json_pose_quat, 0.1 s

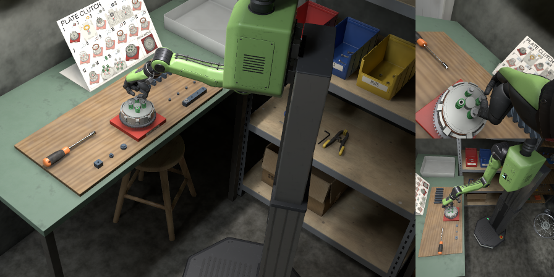R 488 -249 967, 0 0 -100, 96 -27 0, 4, tips 18 33 106, 18 61 108, 6 44 74, -10 40 66. Base. Camera -66 1304 2317, 13 -71 -69, -98 -21 4
{"arm": {"position": [0.488, -0.249, 0.967], "rotation": [0.000, 0.798, 0.603, -0.002], "gripper": 0.004, "thumb": [0.018, 0.033, 0.106], "index": [0.018, 0.061, 0.108], "middle": [0.006, 0.044, 0.074], "ring": [-0.010, 0.040, 0.066]}, "base": [0.000, 0.000, 0.000]}

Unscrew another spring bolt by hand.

{"arm": {"position": [0.489, -0.248, 0.966], "rotation": [0.001, 0.798, 0.603, -0.002], "index": [0.019, 0.061, 0.108], "middle": [0.006, 0.044, 0.073]}}
